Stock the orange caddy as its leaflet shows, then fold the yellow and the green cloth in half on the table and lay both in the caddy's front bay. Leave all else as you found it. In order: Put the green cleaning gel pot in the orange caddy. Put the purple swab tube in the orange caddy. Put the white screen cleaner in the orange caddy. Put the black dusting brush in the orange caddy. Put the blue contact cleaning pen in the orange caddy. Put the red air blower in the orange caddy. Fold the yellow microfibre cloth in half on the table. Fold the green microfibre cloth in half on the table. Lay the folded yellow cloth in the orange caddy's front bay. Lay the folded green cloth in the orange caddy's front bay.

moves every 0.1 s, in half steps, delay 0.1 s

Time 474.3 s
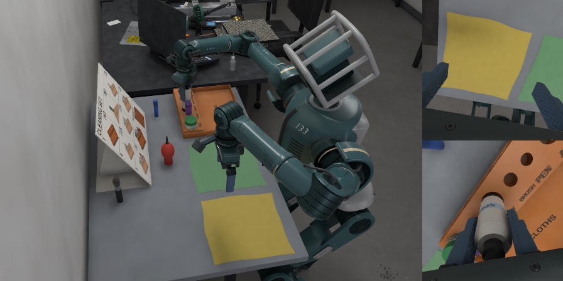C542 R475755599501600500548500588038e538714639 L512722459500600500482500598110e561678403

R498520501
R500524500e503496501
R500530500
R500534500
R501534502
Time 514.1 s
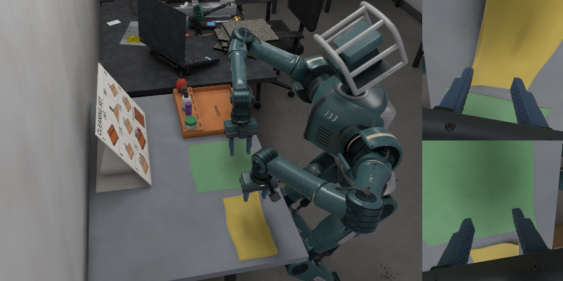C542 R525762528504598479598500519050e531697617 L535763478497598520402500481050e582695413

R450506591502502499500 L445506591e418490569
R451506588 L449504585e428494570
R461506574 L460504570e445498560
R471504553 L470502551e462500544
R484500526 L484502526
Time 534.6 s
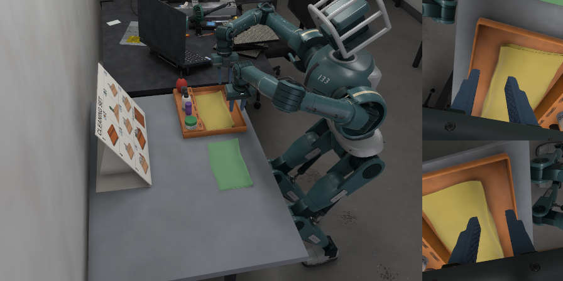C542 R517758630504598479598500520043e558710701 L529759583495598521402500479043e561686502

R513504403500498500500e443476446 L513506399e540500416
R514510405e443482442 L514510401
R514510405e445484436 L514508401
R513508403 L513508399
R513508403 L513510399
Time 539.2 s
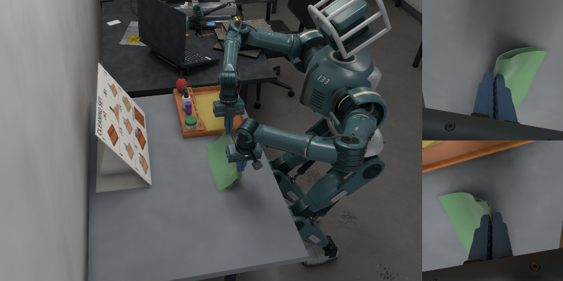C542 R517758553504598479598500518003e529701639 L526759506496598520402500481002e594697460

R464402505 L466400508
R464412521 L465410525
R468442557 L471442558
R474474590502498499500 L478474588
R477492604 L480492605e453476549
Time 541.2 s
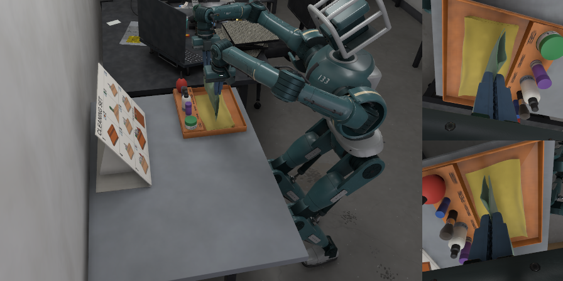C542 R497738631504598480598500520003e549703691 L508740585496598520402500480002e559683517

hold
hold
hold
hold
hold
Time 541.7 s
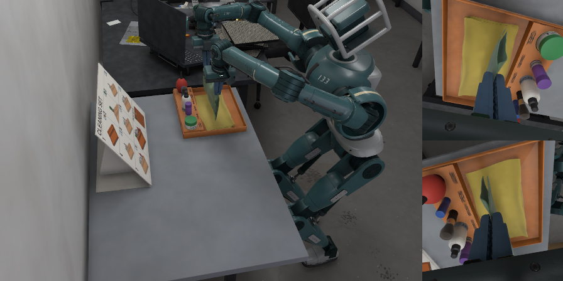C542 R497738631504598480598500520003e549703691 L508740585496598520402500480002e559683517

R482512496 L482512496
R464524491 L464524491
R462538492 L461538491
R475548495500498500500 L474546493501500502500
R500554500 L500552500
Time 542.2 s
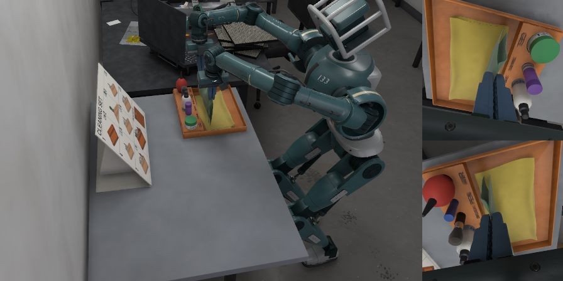C542 R490746629505598480598499521003e545705687 L501747583496598520402500480002e556689518

R525556505 L525556505
R544552511 L543554509e503500483
R553546511 L550548510e504494487
R556544512 L553546511
R555544510 L553544511
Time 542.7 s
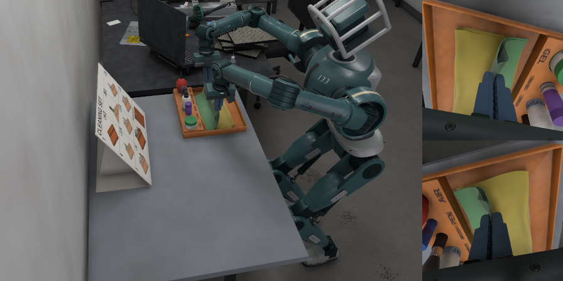C542 R501760632504598480598500521003e552711696 L512761585495598520402500480002e557690514

R556544512 L555546510
R554542513 L553544511
R548538511500500500500 L548540511
R540532509 L541532510
R524518503 L522518504
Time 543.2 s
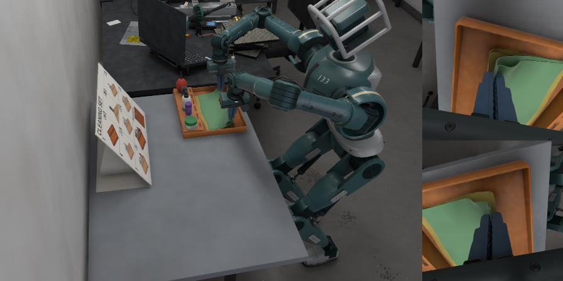C542 R514771634504598480598500521003e561716703 L526772588496598520402500480002e557689514

L507506501
R500500500
hold
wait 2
R500498500500500500523 L500498500500498500524
hold
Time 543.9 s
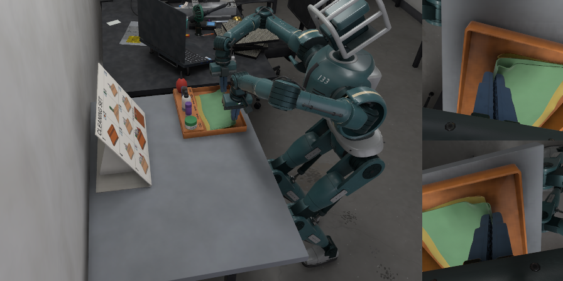C542 R515772635505598480598500521004e562716704 L527773588496598521402500480002e557689514

R500498500 L500498500
R503492501 L503492501
R510476502 L510474502
R515454503500500500540e513484507 L517454503500500500540
R515430503500500500540 L516430505500500500540
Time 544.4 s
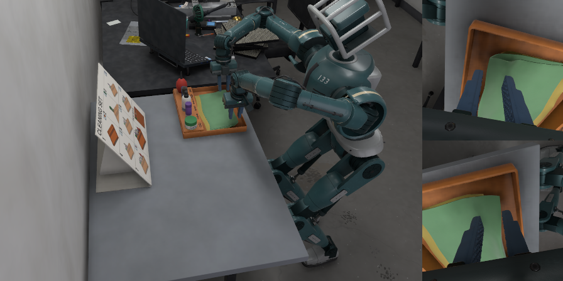C542 R517768635505598480598500521030e563715704 L528769589495598520402500479031e558686513

R510412502500500500540 L511412503500500500540e524458494
R505404502500500500540 L506402504500500500540e526458493
R503406501500500500540 L505406502499500498540e522466495
R503424501500500500539 L504422500499500498538e519472497
R500446500 L503444501e513480500
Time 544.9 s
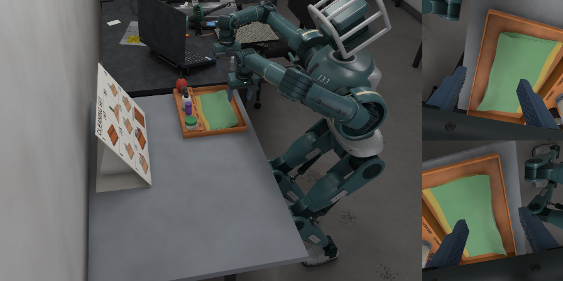C542 R519744635504598480598501521075e563709704 L531745589495598520402500479076e565676511

R500472500 L501472502e507490501
R500492500
hold
hold
L500500500
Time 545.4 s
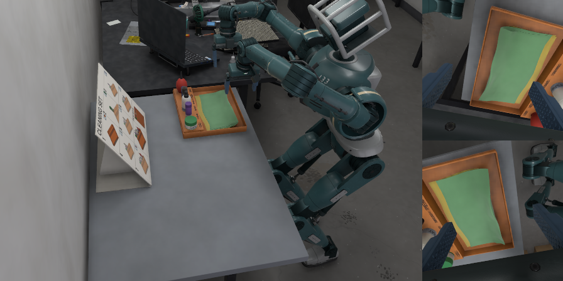C542 R519738635504598480598500521101e562707703 L531740589496598520402500479100e565675512

hold
hold
hold
hold
hold
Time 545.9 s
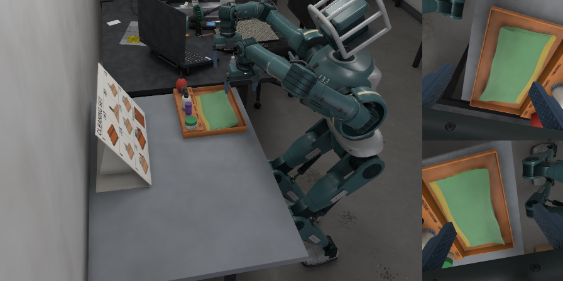C542 R519738635504598480598500521101e562707703 L531740589496598520402500479100e565675512

hold
hold
hold
hold
hold
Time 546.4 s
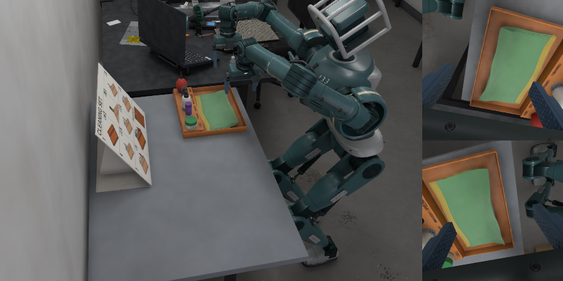C542 R519738635504598480598500521101e562707703 L531740589496598520402500479100e565675512

done
